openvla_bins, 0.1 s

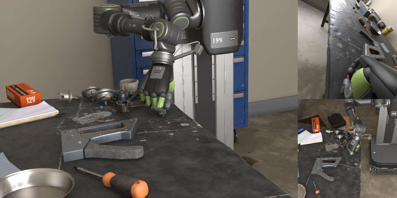R 41 35 1328, 12 89 44, -39 45 -81, 10, tips 18 32 97, 21 68 97, 7 50 70, -12 46 63, -26 44 58. Camera 429, -5 -95 -30

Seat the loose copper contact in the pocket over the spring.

128 128 128 128 128 128 10 128 129 128 128 127 128 128 128 128 128 128 128 128 128 128
